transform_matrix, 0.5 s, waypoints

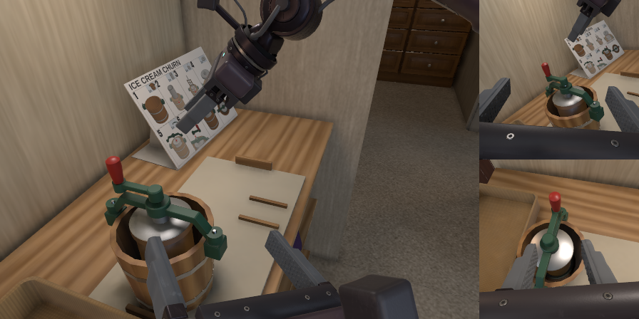R 562 -11 387, 67 21 -71, 30 -95 1, 50. L 409 211 382, 73 -68 -7, -66 -66 -36, 110. Camera 316 388 615, 32 -76 -56, -93 -37 -2
right matrix: 0.675 0.300 0.674 0.562 0.217 -0.954 0.207 -0.011 0.706 0.006 -0.709 0.387; gripper: 0.050
left matrix: -0.197 -0.656 0.728 0.409 -0.308 -0.664 -0.682 0.211 0.931 -0.358 -0.071 0.382; gripper: 0.110

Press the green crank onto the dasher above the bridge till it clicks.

done
